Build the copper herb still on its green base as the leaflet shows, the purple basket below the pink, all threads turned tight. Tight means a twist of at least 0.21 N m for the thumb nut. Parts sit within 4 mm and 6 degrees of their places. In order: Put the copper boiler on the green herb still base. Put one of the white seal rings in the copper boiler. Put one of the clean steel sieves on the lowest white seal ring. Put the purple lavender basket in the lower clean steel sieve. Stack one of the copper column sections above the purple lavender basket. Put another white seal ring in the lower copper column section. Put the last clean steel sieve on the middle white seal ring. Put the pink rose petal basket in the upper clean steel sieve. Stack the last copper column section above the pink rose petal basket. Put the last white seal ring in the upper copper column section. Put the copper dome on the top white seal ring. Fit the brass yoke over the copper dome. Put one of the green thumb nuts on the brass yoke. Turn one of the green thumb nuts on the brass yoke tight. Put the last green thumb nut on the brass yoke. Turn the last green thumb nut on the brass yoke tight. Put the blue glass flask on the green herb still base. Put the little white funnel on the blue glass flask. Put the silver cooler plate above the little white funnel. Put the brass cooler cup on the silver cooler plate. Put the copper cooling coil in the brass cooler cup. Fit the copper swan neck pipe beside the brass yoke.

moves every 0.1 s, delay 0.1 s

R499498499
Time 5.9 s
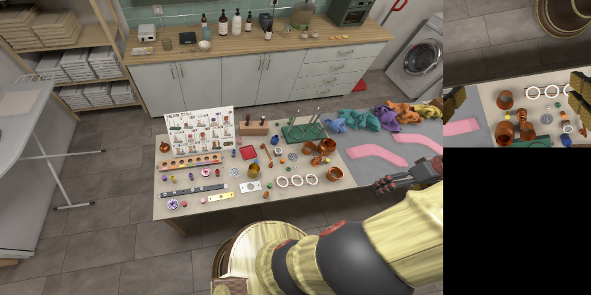C557 R658664315500600500400500497132e581537273

B503500500
B510500500
B519499500
B528498500
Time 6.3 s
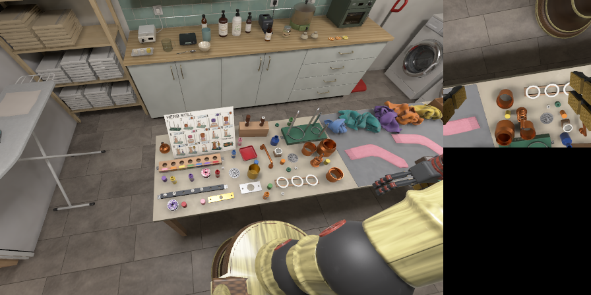C557 R658664316500600501400500497132e581537276

B535498500
B538499500
B538499500
B535498500
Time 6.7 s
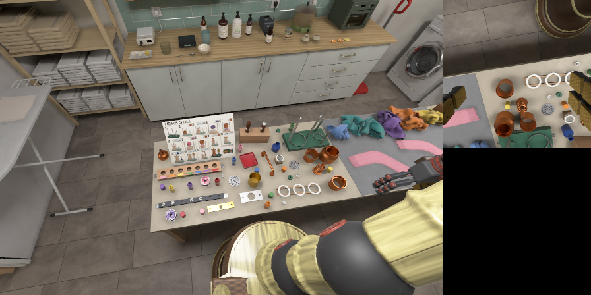C557 R657664315500600500400500497132e581537273

B530498500
B521499500
B511500500
hold
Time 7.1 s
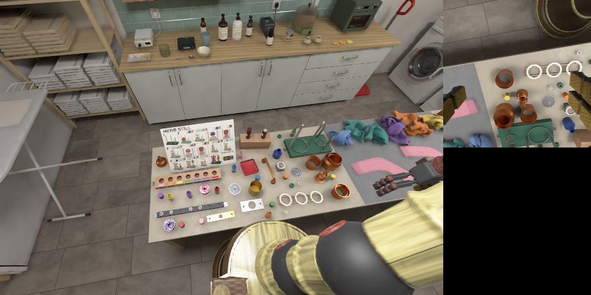C557 R658664313500600500400500497132e580537271

R498498496
hold
hold
hold
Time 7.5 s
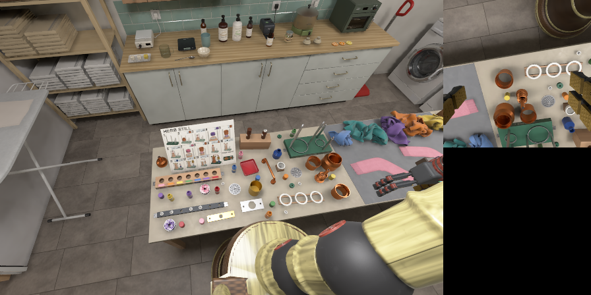C557 R658664315500600500400500497132e581537274

hold
hold
hold
R500505505500498500465
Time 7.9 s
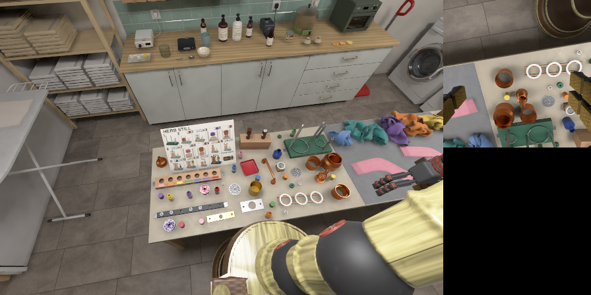C557 R657664314500600500400500497132e581537273

R502513514500496500500
R505525526500493500500
R507531534500491500500
R507536539501490500500
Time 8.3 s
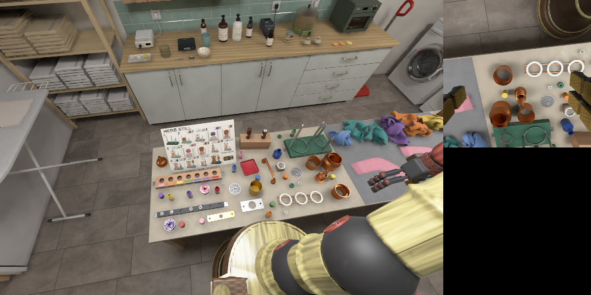C557 R660673325499600499401499488131e589542282

R507536539501490499500
R507537539501490499500
R506537539501489499500
R507537539502489499500
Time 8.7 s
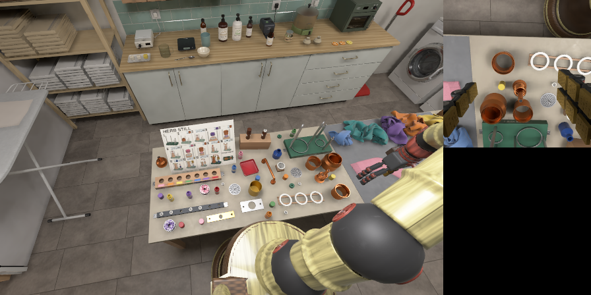C557 R663690341499600499404499474099e599553294

R507537539502489499500
R508537540501489499500
R508537540501490499500
R508537540502490499500
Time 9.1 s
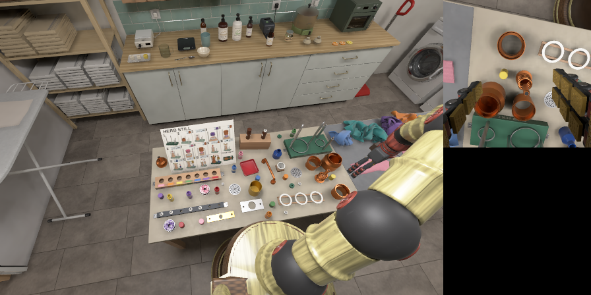C557 R667706358499600499409499459097e607568307

R508537540502489499500
R507537540501489499500
R508537540501489499500
R508537540502489499500
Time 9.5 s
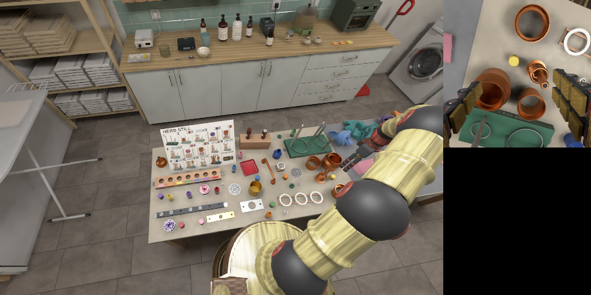C557 R670722375499600499416499446097e612585319

R508536539502490499500
R507535538502490499500
R507532535501491499500
R505524527501493499500
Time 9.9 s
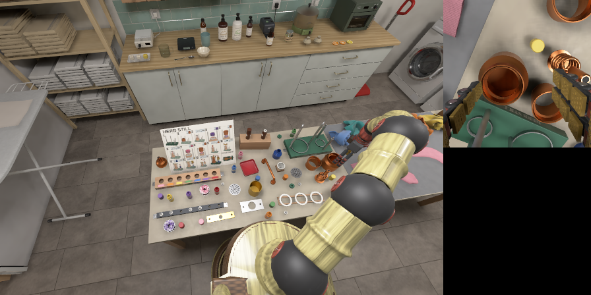C557 R673738390499600499425499434097e616605329

R504515519502495499500
R502506508502497499500
hold
hold
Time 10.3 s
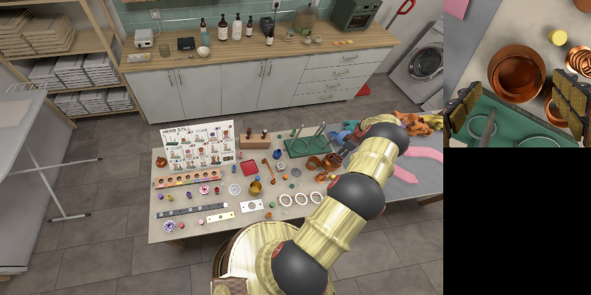C557 R674743395500600500428500431097e616612331

hold
R499498500
R499497500
R498496500
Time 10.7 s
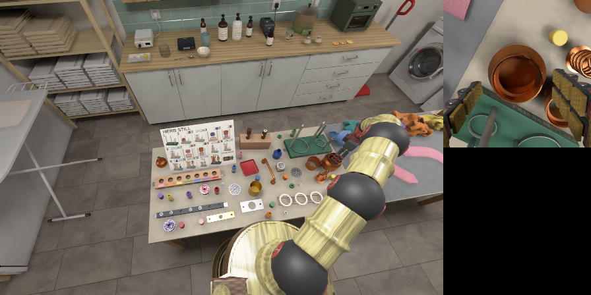C557 R675742395500600500428500431097e616612332

hold
hold
hold
R499505498
R499513498
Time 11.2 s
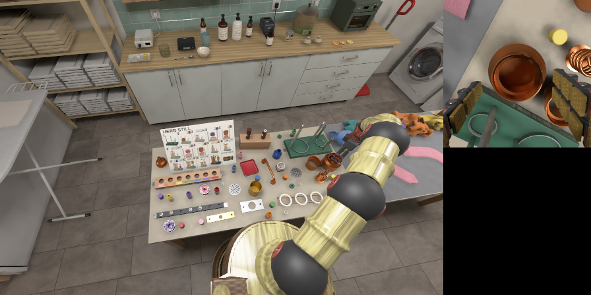C557 R674742396500600500428500431097e616612332

R499517498
R500514499
R499510499
R498506498
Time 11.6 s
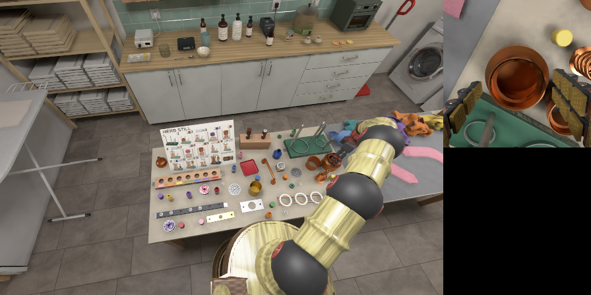C557 R675749395500600500428500431097e617618332

R498503498
hold
hold
R499497499500500500471
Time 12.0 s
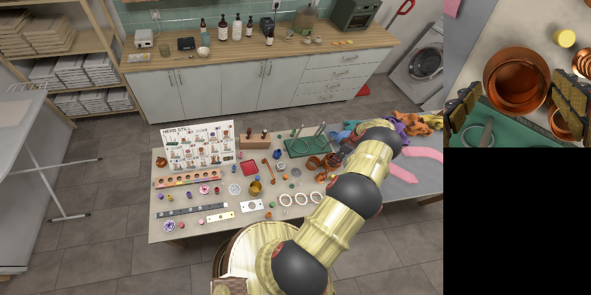C557 R674751395500600500428500431097e617619332

hold
hold
hold
hold
hold
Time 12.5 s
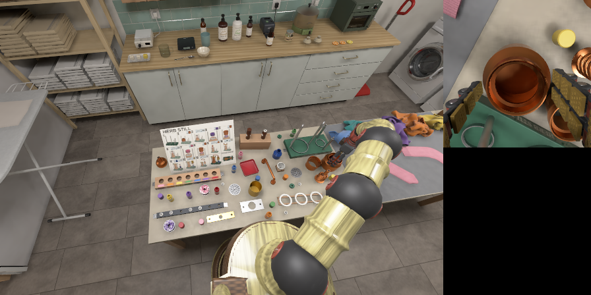C557 R674751395500600500428500431090e617619332

hold
hold
R499498499
hold
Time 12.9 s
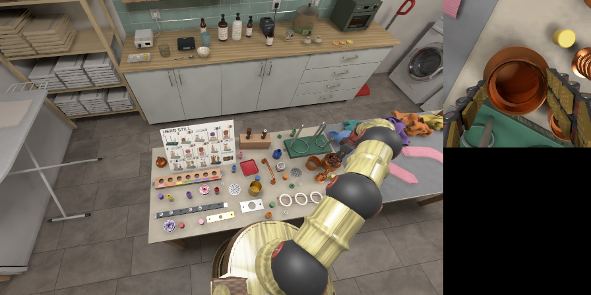C557 R674751395500600500428500431079e617619333

hold
hold
hold
hold
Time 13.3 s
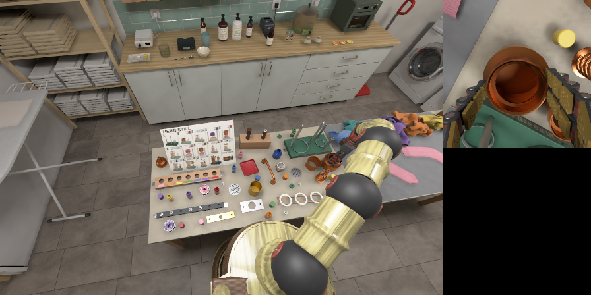C557 R674751395500600500428500431079e617619333

R499489499
R499478499
R499462500
R494453500500498500500
R484455502500495500500
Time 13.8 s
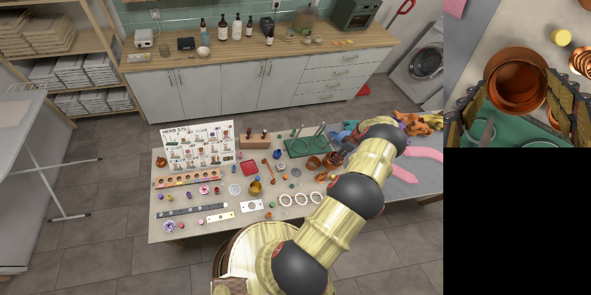C557 R674742395500600500428500431079e615609330

R471465505500491500500
R458476509500487500500
R452481513500485500500
R449483515499484501500
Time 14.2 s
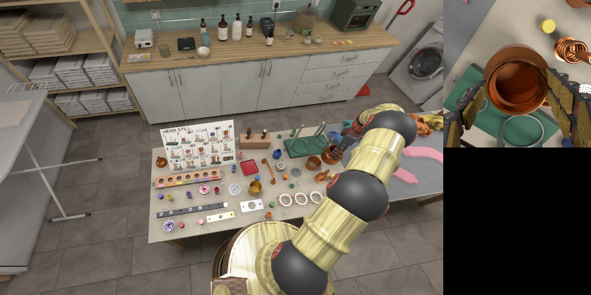C557 R661729399501600501439501421079e606596332

R450484515499484501500
R455486516500485500500
R461491516500487500500
R469502515500492501500
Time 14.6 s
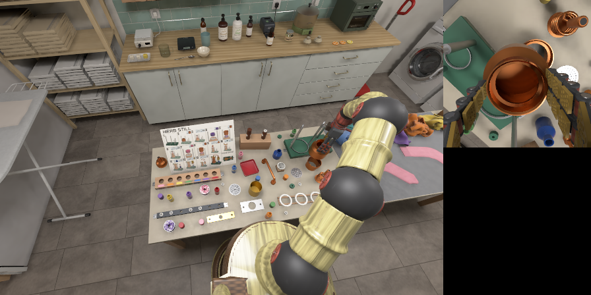C557 R642724405501600500458500409079e596590335

R476513514
R484518509
R492516504501500500500
R497507500
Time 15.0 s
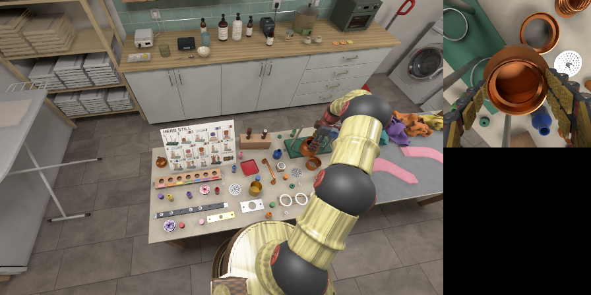C557 R634731411500600499462499407079e594595339

hold
hold
hold
R499497500
